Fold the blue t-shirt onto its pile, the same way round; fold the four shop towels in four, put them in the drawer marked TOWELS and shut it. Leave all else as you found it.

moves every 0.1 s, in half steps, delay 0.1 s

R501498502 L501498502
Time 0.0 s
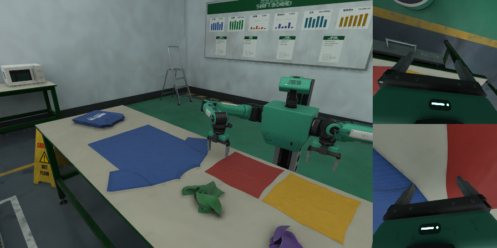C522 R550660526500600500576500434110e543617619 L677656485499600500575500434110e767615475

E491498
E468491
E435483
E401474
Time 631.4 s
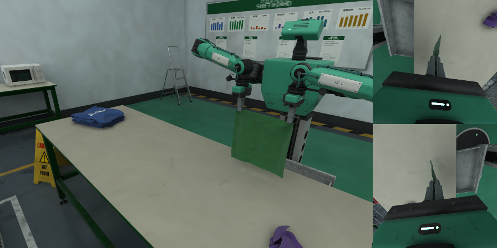C522 R572589511501600499569500572003e526516590 L617589467498600501431500428002e697550423

R496502507
hold
hold
hold
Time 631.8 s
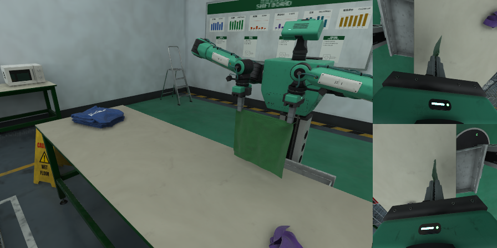C522 R572589511501600499569500572003e526516590 L617589468498600501431500428002e697550423

hold
hold
hold
hold
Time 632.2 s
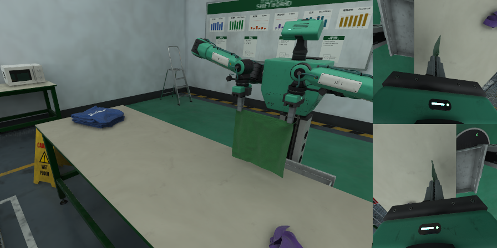C522 R572589511501600499569500572003e526516590 L617589468498600501431500428002e697550423

hold
hold
hold
hold
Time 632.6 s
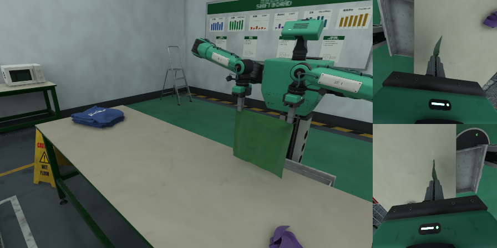C522 R572589511501600499569500572003e526516590 L617589468498600501431500428002e697550423

hold
hold
hold
hold
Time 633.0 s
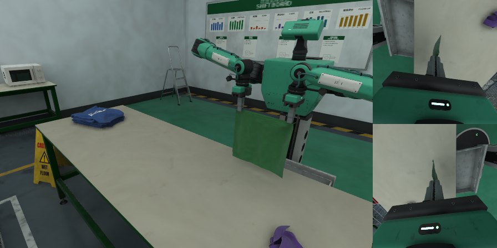C522 R572589511501600499569500572003e526516590 L617589468498600501431500428002e697550423

hold
R500502503 L503500500
R500502500 L498500504
R500500500
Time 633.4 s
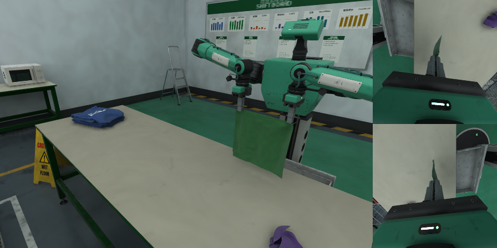C522 R573589510501600499569500572003e526516589 L617589468499600501431500428002e696550423

hold
hold
hold
R500502503 L503500500
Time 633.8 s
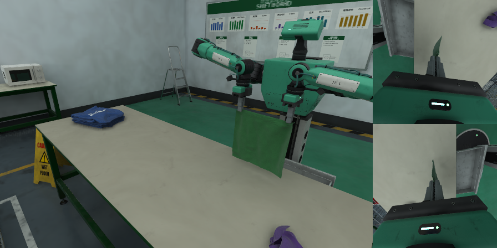C522 R573589510501600500569500572003e526516589 L617589468499600500431500428002e696550423

B499501500
B492506500
B481515500
B470524500
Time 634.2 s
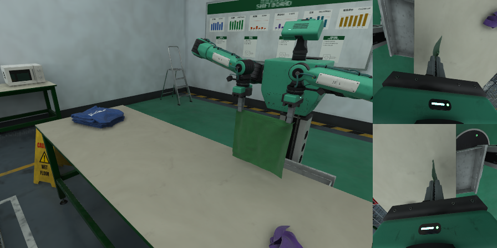C522 R574590511501600500569499572003e531516590 L618590468500600501431500428002e700550423

B461531501
B455536501
B454537501
B455536501
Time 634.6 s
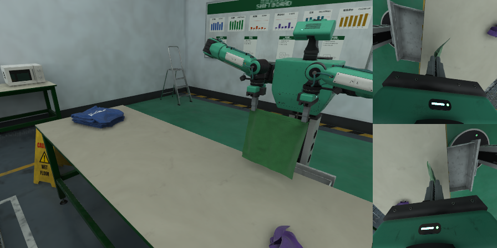C522 R598589514500600500569500572003e554516593 L642589472499600500431500428002e723550427

B460531501
B469525500
B480516500
B491507500
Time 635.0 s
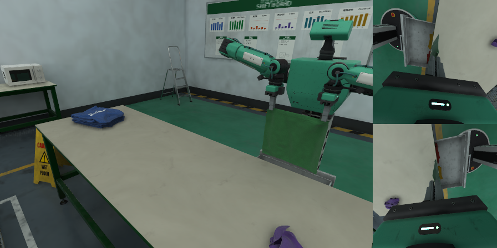C522 R619588516500600500569500572003e571516595 L663589474499600500431499428002e741550429

hold
hold
hold
hold
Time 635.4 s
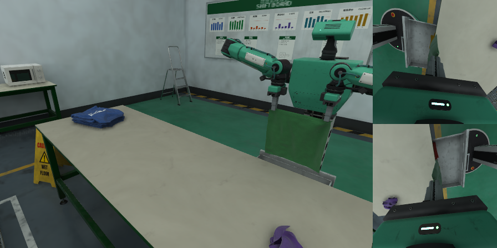C522 R617589516501600500569499572003e571516595 L661589474500600501431500428002e741550429

hold
hold
hold
hold
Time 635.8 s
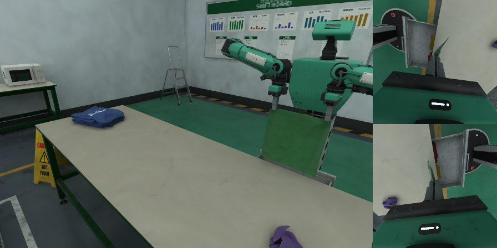C522 R618589516501600500569500572003e571516595 L662589474499600500431500428002e741550429

hold
R503498503500500500500 L503498503500500500500
hold
hold
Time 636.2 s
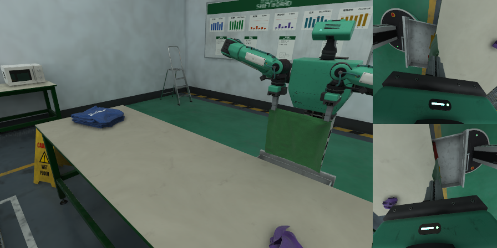C522 R618589516501600500569499572003e571516595 L662589474499600501431500428002e741550429

hold
hold
hold
hold
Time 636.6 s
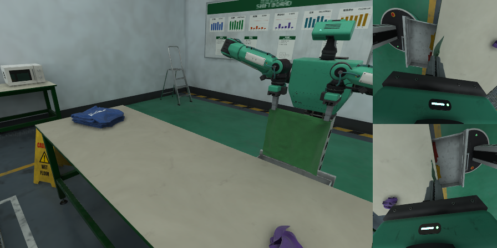C522 R618589516501600500569499572003e571516595 L662589474499600501431500428002e741550429

hold
hold
hold
hold
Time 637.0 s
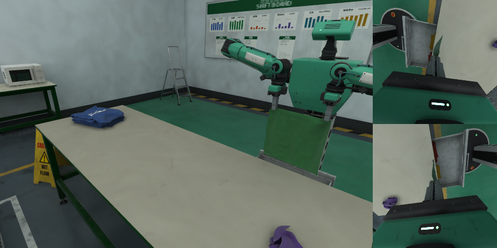C522 R618589516501600500569499572003e571516595 L662589474499600501431500428002e741550429

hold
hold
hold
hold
